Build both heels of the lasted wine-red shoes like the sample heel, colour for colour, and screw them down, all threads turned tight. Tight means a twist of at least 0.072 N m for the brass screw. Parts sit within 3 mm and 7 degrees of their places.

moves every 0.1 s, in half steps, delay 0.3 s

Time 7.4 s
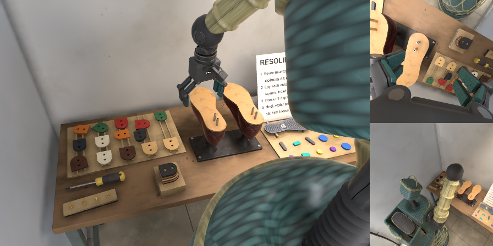C542 R517634427500600505409502458112e583493367

hold
hold
hold
hold
hold
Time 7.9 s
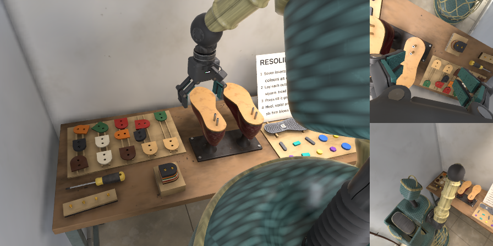C542 R516634424500600500409500458112e585493369

R498500502
hold
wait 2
R500498498
Re519506511
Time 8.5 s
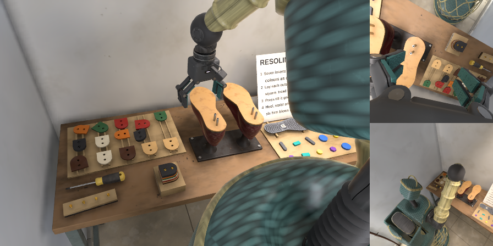C542 R516634425500600500409500458112e585494369

Re538514529
Re548520537
Re551524540
Re551526542
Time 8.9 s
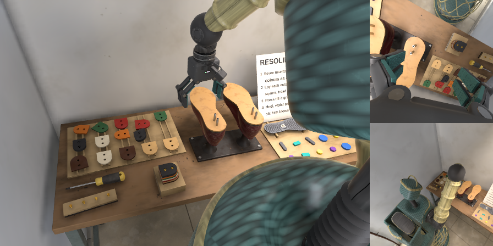C542 R516634424500600500409500458112e587494370

Re549528541
R500502500e549532541
Re547536541
Re549538543
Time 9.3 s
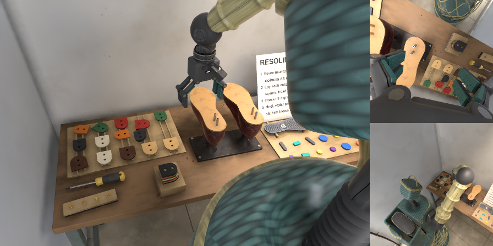C542 R516634425500600500409500458112e597499378

Re547540543
Re545542543
Re543546543
Re543550543
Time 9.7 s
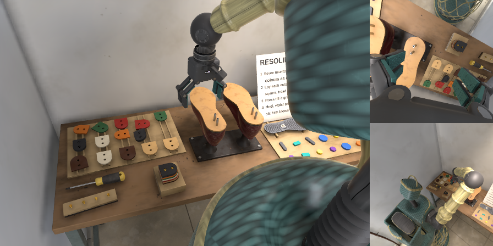C542 R516634425500600500409500458112e608506387

Re541552543
Re539554541
Re535556540
Re533558538
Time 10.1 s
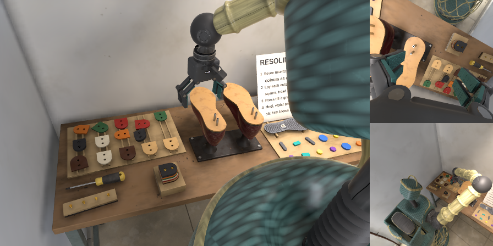C542 R516634425500600500409500458112e618516397

Re531560538
Re527562538
R498502500500500500466e524558536
R494504500e510540525
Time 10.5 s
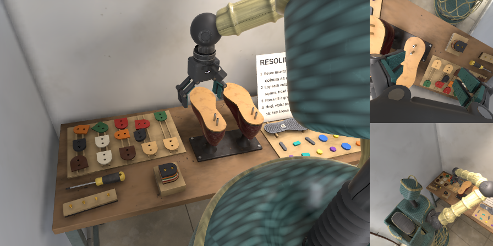C542 R516633425500600500409500458112e626528405

R488508497500504500500e493516512
R476518496500510500500
R466528496500514500500
R452536495500520500500
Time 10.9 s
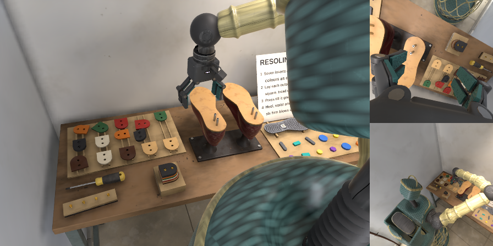C542 R516634425500600500409500458098e631540412

R438544492500526500500e425494519
R427548489500530500500e408498522
R414552490502534500500e396498519
R408550490502536500500e389500512
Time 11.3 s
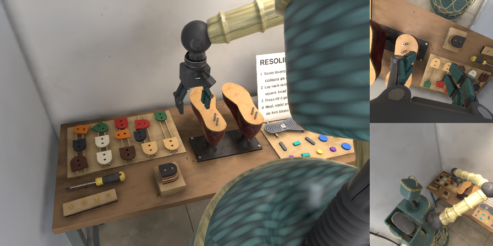C542 R509640424500600500405500468078e621539415

R405548487500536502500e387504508
R405544487500536502500e387506504
R402540489502536502500e388508500
R402540489502536502500e390512497
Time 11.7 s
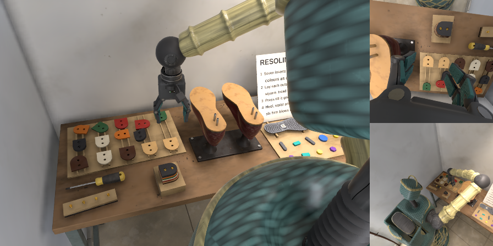C542 R491651422501600500400501493078e598539419

R401540489502538502500e390516493
R401538489502538502500e393520489
R401538487502536502500e393524483
R401540487502536502500e395528481
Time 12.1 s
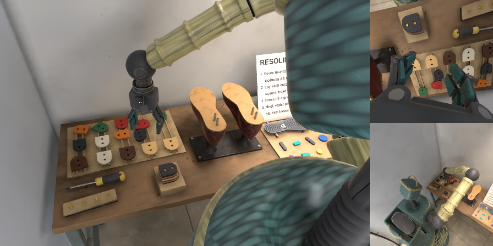C542 R470660419501600500402501521078e573541419

R401540489500536502500e399532479
R401538489502536502500e399534475
R401538489502536502500e402540471
R402538489502536502500e406542470
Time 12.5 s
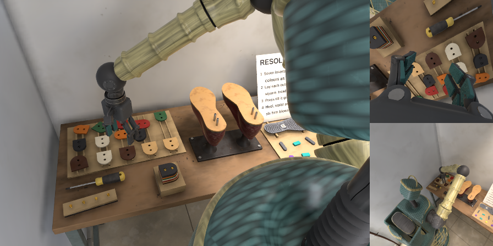C542 R448669416501600500412501547078e549546416

R404538489502536502500e410546468
R412536490502532502500e420546468
R424536491502528502500e435550478
R442536494502526502500e453548487
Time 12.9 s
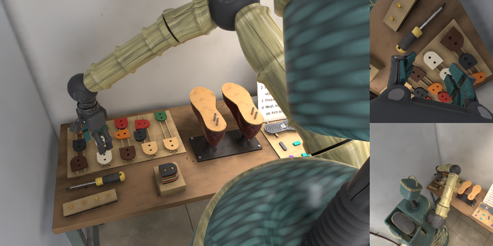C542 R426678413501600500428501570078e528555410

R460540497502524502500e463542489
R478540499502518502500
R490534499500514502500
R496522500500510500500
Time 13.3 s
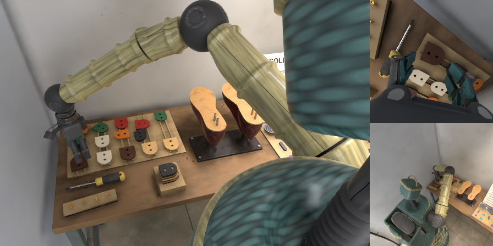C542 R409687411501600500446501584078e513567405

R500514502502506500500
R502508500
hold
hold
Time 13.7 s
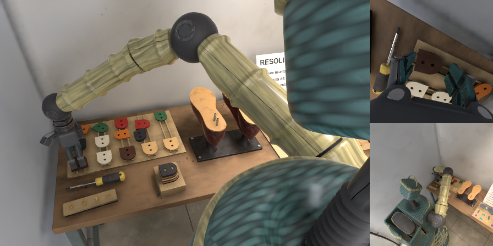C542 R406694411501600500456501590078e508572403

hold
R502506496
R507514492
R507516492
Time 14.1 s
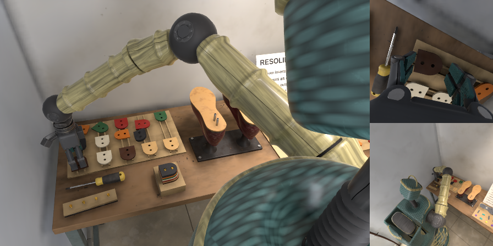C542 R406695411500600500457500590078e508572403

R502514498
R500510500
hold
hold
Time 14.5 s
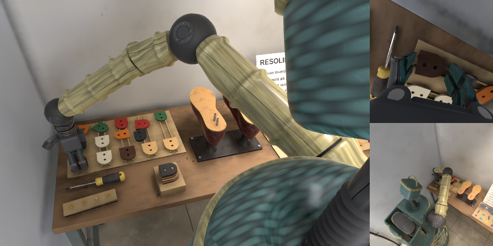C542 R407698410500600500457500590078e508572403

R500498500500500500484
hold
hold
hold
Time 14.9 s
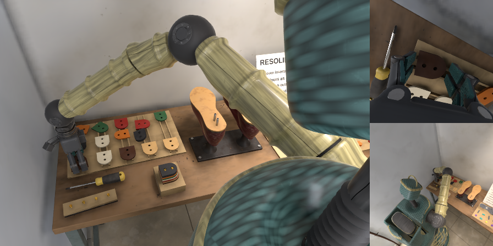C542 R407699410500600500457500590078e507573403

hold
R500490498500500500494
R500476498e510490505
R500456500500496500500
R502438500498490500500
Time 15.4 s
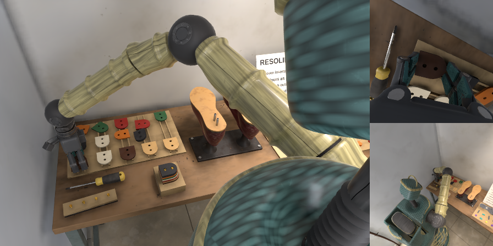C542 R407699410500600500457500590065e507573403

R500428500498482500500
R500424498500474500500e524466504
R500420498500468500500e526468506
R500418500500464500500e526470506
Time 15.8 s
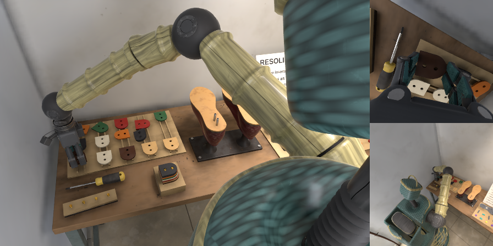C542 R407690410500600500454500589065e510568403

R500418500498464498500e524472504
R502420500498464498500e524472504
R506424500500464500500e528472506
R514432501500464500500e532474508
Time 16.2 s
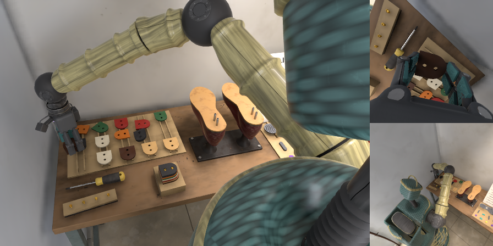C542 R407672410499600501434499575065e516560404

R528444504500464498500e537478515
R538456507500464498500
R551472512498464500500
R563482512498464500500
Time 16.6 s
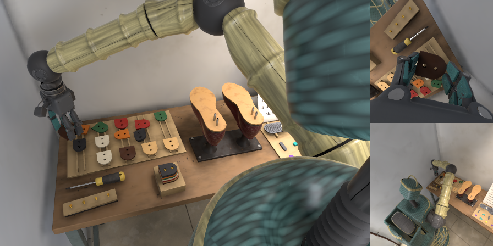C542 R409656410500600500416499554065e522554405

R573490513498464498500e572490533
R579498513500464498500e576496535
R581502516500464498500e578496531
R581500516498464498500e578496529
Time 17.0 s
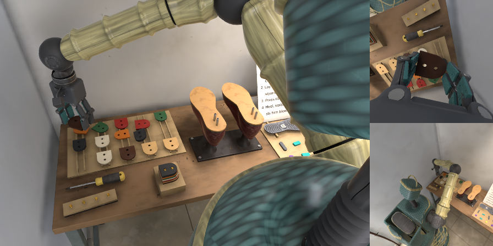C542 R420648412499600500404499528065e534549410

R581500514498464498500e578498527
R581500516500464500500e578500525
R581502516498464498500e581504524
R583500516498462498500e581506522
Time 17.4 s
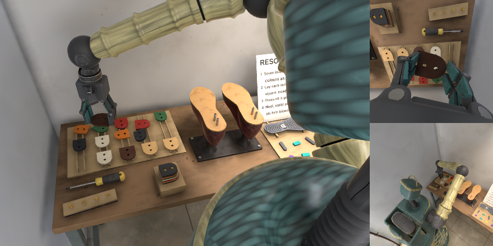C542 R438648416500600500400500500065e551548418

R581502514500464498500e581506518
R581502514500464498500e581508516
R581502514498464498500e583510514
R581500516498464498500e583510512
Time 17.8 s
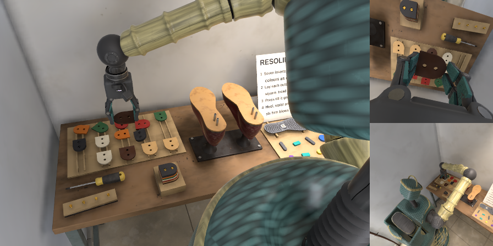C542 R456648419500600500404500472065e570548423

R581500516500464498500e586512508
R581500516500464500500e586514504
R581500514500464500500e584516502
R581500514500464498500e584516500
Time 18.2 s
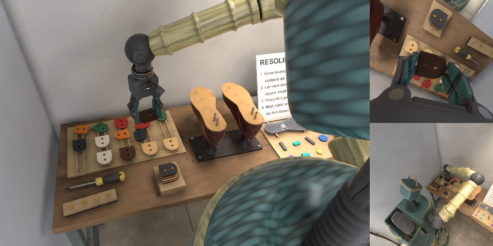C542 R474648423500600500416500446065e588550426

R581502514498464498500e582518496
R579500515498464498500e583520494
R579500515500464498500e585524492
R581500514500464500500
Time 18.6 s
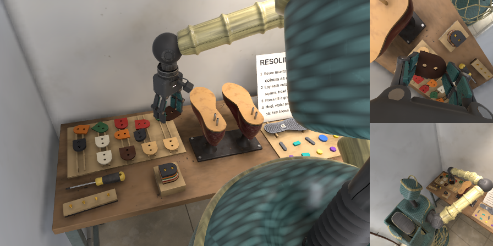C542 R492649426499600500434500425065e608554427

R581500514500464500500
R581500514500464498500e579526481
R579502515500464498500
R579502515500464498500
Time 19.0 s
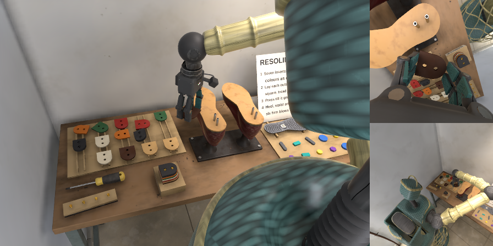C542 R510649430499600500457500410065e627559424

R581500514498464498500e580528471
R579500513500464498500e580532469
R575500513500466498500e572532469
R569500513500468500500e564530468
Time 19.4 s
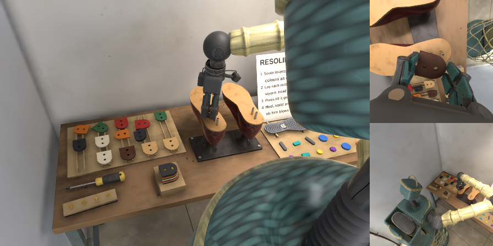C542 R529649433499600500484500401065e646565419

R561500510500472500500e556528470
R551500510500478498500e546524475
R539500509500482498500
R530500506500486498500
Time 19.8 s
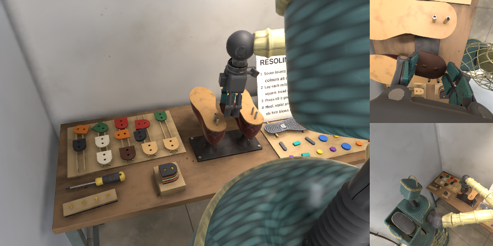C542 R546649437499600500511500401065e663572412

R520500503500490498500
R512498501500494500500
hold
hold
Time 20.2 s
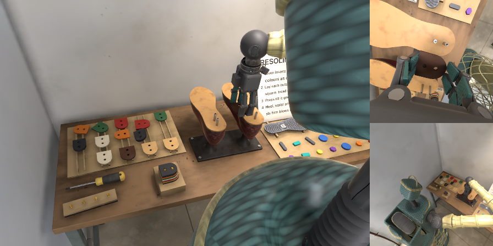C542 R555649439500600500526500403065e671577407

hold
hold
hold
R508500501
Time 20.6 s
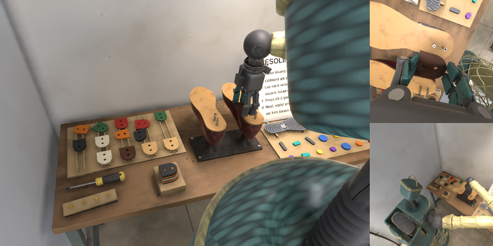C542 R557649439500600500528500404065e673577406

R520500501
R534500502500502500500
R546500503500504500500
R542500503
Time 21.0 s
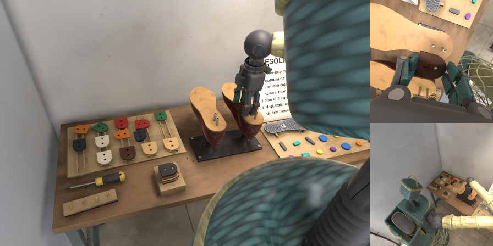C542 R558649439500600500528500404065e673578406

R530502502
R516508501
R504514498
R500514498
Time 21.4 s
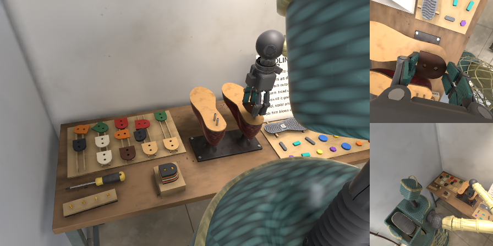C542 R567649440499600500526500404065e680582400

R498510500
R498504500
hold
hold
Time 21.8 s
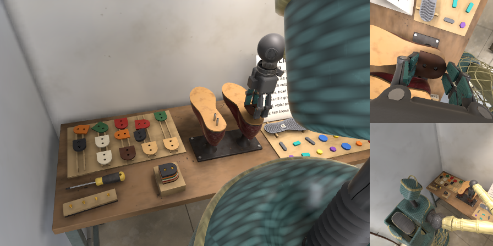C542 R569652440500600500526500404065e682583399

hold
hold
R498498498
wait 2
R498508498
R498518498
R498526500e500512504
R498528500e502518504
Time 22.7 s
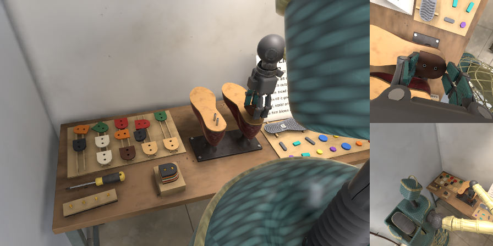C542 R569653440500600500526500404065e682583399

R498524500e502510502
R498516500500502500511
hold
hold
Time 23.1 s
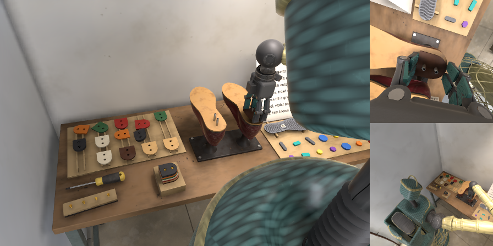C542 R569658440500600500526500404065e682585400

R500498498
hold
R500490500
R498476500
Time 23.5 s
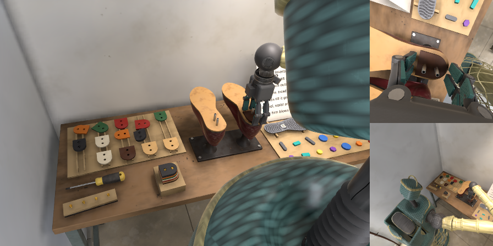C542 R568660440500600500526500403076e681585401

R498458498
R494444498500500500503
R476448496
R456462495500498500500
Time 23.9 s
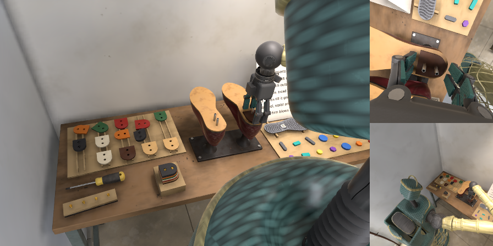C542 R569657440500600500526500403076e682585400

R430482491e445466538
R411494488e426462551
R401500485e414458554
R395500485e406456552
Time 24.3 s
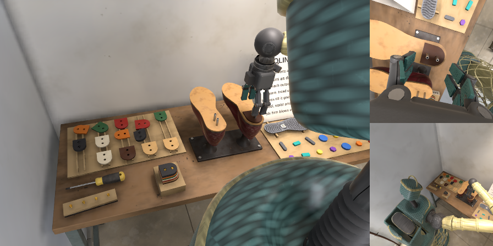C542 R564647439500600500526500403079e678579402

R393498485500498500500e402462549
R395498487e403468545
R395502487e401474541
R393504485502498502500e397476537
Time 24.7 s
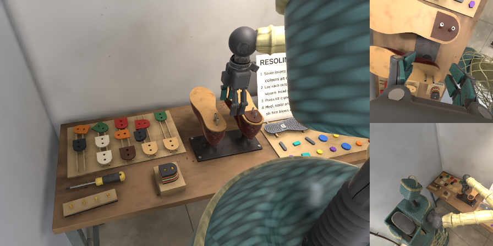C542 R543647436500600500526500404079e660570413

R393510487e395484535
R395514487e396490531
R399524487e398496527
R399532487500498502500e396502525
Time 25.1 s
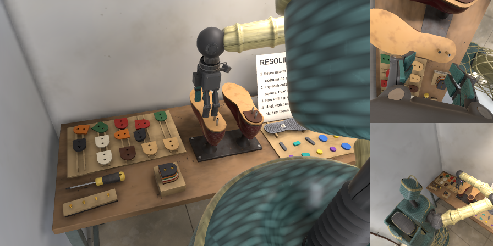C542 R519647433501600500528500404079e637563423

R403540487e398512523
R405548487e400520521
R410556490e405524518
R414562490502498502500e407528514
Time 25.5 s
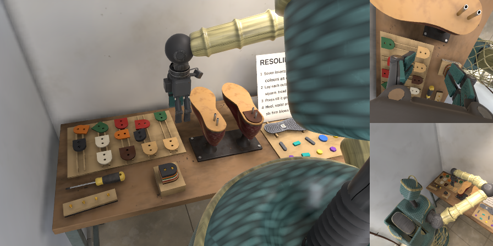C542 R497652430501600500529499404079e613562429

R416566490e409536512
R416566490e409538508
R416568490e410540504
R420568491502498502500e412542500
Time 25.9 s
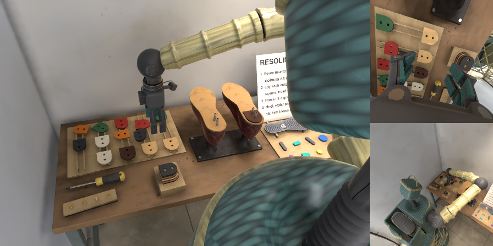C542 R477664427501600499530499404079e590567433

R432566493e426542499
R448564494e444544500
R468558498
R486550501
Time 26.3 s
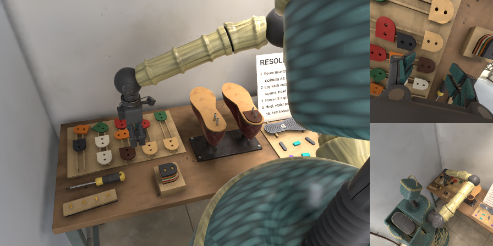C542 R458679424501600499530499405079e570576434

R496534500
R498520500
R500508502
R502504502500498500500
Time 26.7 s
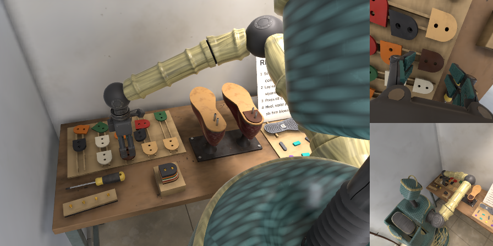C542 R450692423501600500531500405079e560584434

hold
hold
hold
hold
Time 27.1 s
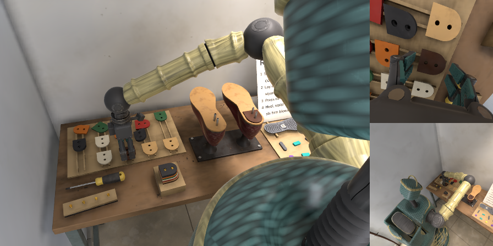C542 R450694423500600500531500405079e559585434

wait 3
R502508498
R502516496e500512502
R500518496e498514502
R500516498e498512502
hold
